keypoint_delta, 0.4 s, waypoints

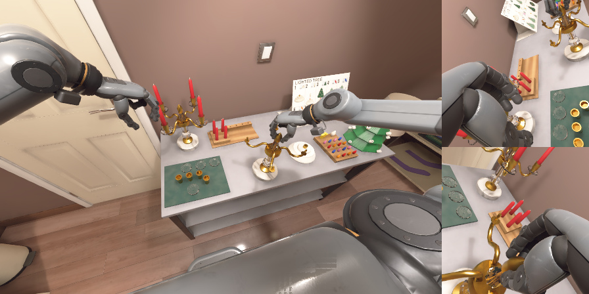R 229 423 407, -2 100 2, -73 -3 69, 19, tips 17 28 124, 25 62 125, 6 64 125, -14 43 57. L -223 279 337, 0 100 2, -71 2 -70, 39, tips 17 -19 124, 26 -75 125, 6 -75 125, -13 -40 67. Base. Head -16 50. Camera 689, 0 77 64, 100 0 0

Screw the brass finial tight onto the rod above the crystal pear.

R501500501515500512483500485t500496500i500504500m500505500r500500500 L500500500497500498503500504t500500500i500500500m500500500r500500500 B500500500 E500500
